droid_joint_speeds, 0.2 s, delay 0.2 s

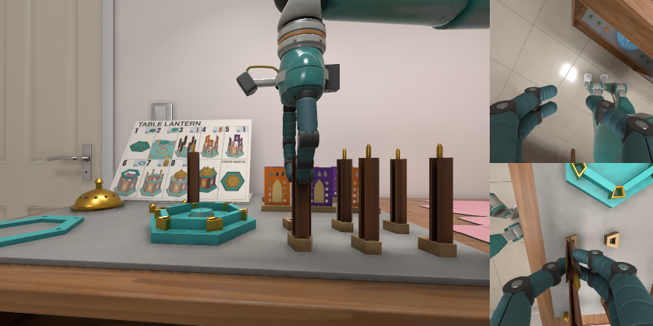R joints 122 84 -77 125 -71 92 -82, 405 -222 113, 4 -3 -100, 87 -50 5, 2, tips 0 -10 145, 12 9 146, -12 9 146. L joints 155 106 -91 122 -54 110 -37, 327 324 235, 0 0 -100, 0 -100 0, 35, tips 0 27 145, 12 -25 146, -12 -25 146. Torso joints 402. Base. Head -25 0. Camera 180 -38 122, 91 -42 0, -42 -91 0

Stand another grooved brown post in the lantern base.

[0.17, -0.12, 0.06, -0.31, 0.14, 0.23, 0.37, 1.00, 0.000, 0.000, 0.000, 0.000, 0.000, 0.000, 0.000, 0.000, 0.000, 0.00, 0.00, 0.00, 0.00, 0.00, 0.00, 0.00, 0.72, 0.000, 0.000, 0.000, 0.000, 0.000, 0.000, 0.000, 0.000, 0.000, 0.000, 0.000, 0.000, 0.00, 0.00, 0.00]
